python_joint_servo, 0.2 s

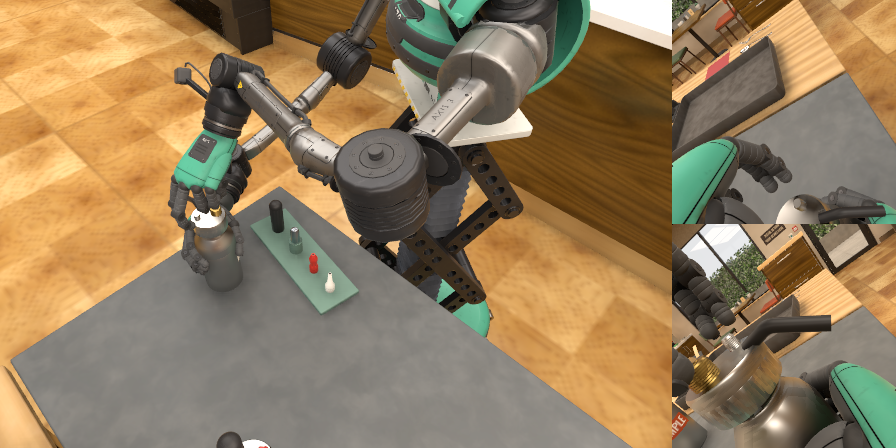R joints 26 -2 -42 56 104 -33 -16, 459 201 92, -29 92 -26, 95 30 1, 49, tips 15 13 123, 21 76 125, 5 78 125, -13 83 121, -27 89 109. L joints 76 46 -88 114 43 -101 113, 466 180 205, 1 -1 -100, -69 -73 0, 68, tips 15 -5 124, 24 -88 126, 6 -89 126, -10 -40 66, -21 -39 60. Torso joints 362. Base. Camera 355 781 794, -12 -66 -74, -98 18 1
right.servo_j([0.458, -0.038, -0.726, 0.978, 1.817, -0.572, -0.280])
right.gripper.move(0.049)
right.move_thumb(0.015, 0.013, 0.123)
right.move_index(0.021, 0.076, 0.125)
right.move_middle(0.005, 0.078, 0.125)
right.move_ring(-0.013, 0.083, 0.121)
right.move_little(-0.027, 0.089, 0.109)
left.servo_j([1.332, 0.803, -1.533, 1.992, 0.745, -1.759, 1.973])
left.gripper.move(0.068)
left.move_thumb(0.015, -0.005, 0.124)
left.move_index(0.024, -0.088, 0.126)
left.move_middle(0.006, -0.089, 0.126)
left.move_ring(-0.010, -0.040, 0.066)
left.move_little(-0.021, -0.039, 0.060)
torso.move(0.362)
base.move(0.000, 0.000, 0.000)

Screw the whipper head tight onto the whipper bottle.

right.servo_j([0.459, -0.035, -0.730, 0.979, 1.812, -0.569, -0.269])
right.gripper.move(0.034)
right.move_thumb(0.016, 0.054, 0.113)
right.move_index(0.020, 0.054, 0.120)
right.move_middle(0.005, 0.063, 0.120)
right.move_ring(-0.012, 0.074, 0.119)
right.move_little(-0.028, 0.087, 0.110)
left.servo_j([1.343, 0.659, -1.549, 1.822, 0.870, -1.947, 2.305])
left.move_thumb(0.016, -0.005, 0.124)
left.move_little(-0.022, -0.040, 0.059)
torso.move(0.361)
